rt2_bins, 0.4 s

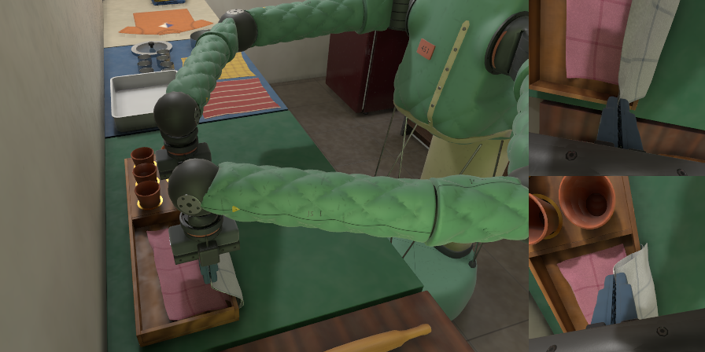R 916 63 115, -1 -1 -100, -99 16 1, 2. L 954 294 111, -1 0 -100, -99 15 1, 2. Base. Camera 1078 770 709, -35 -71 -61, -90 45 0

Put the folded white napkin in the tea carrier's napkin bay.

0 178 120 86 128 128 128 255 178 120 86 128 128 128 254 128 128 128
